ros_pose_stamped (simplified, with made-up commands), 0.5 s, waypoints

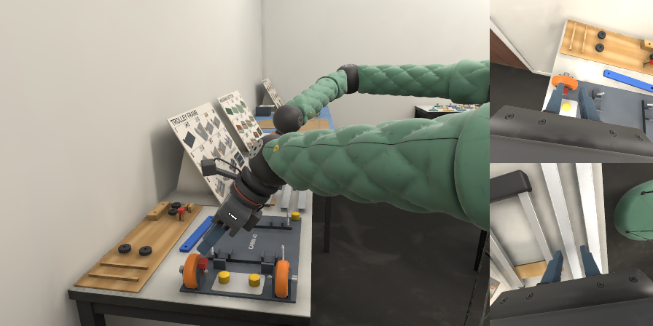R 714 -129 843, 0 0 -100, -100 0 0, 34. L 832 320 894, 62 0 -79, 0 -100 0, 29. Base. Camera 644 861 1218, 19 -94 -29, -98 -19 -3
right_pose: {position: {x: 0.7142, y: -0.1294, z: 0.8430}, orientation: {x: 0.708, y: -0.706, z: 0.001, w: 0.001}}
right_gripper: {position: 0.0338}
left_pose: {position: {x: 0.8319, y: 0.3202, z: 0.8941}, orientation: {x: -0.945, y: 0.001, z: -0.326, w: 0.001}}
left_gripper: {position: 0.0287}
base: {forward: 0.0000, left: 0.0000, turn_left: 0.000}

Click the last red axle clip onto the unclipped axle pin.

right_pose: {position: {x: 0.7154, y: -0.1303, z: 0.8418}, orientation: {x: 0.708, y: -0.706, z: 0.001, w: 0.001}}
left_pose: {position: {x: 0.9224, y: 0.1779, z: 0.8879}, orientation: {x: -0.974, y: 0.001, z: -0.227, w: 0.000}}
base: {forward: -0.0001, left: 0.0002, turn_left: 0.001}
